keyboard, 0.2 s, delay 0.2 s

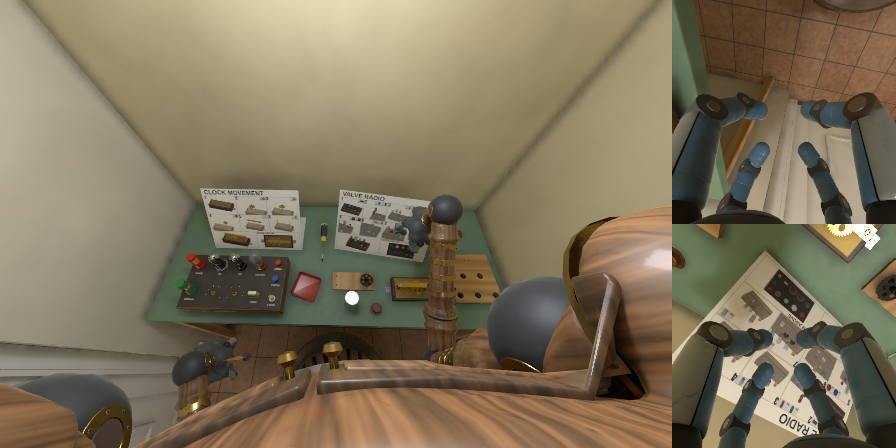R 292 737 433, 4 95 31, -97 -3 23, 44, tips 0 -32 179, 32 0 178, 0 32 178, -31 0 179. L -418 956 37, -18 98 12, 78 22 -59, 59, tips 0 40 179, 39 0 179, 0 -39 179, -39 0 179. Base. Camera 991, 0 84 54, 100 0 0

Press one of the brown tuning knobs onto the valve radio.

R> d52 f10 w13 e2 l2
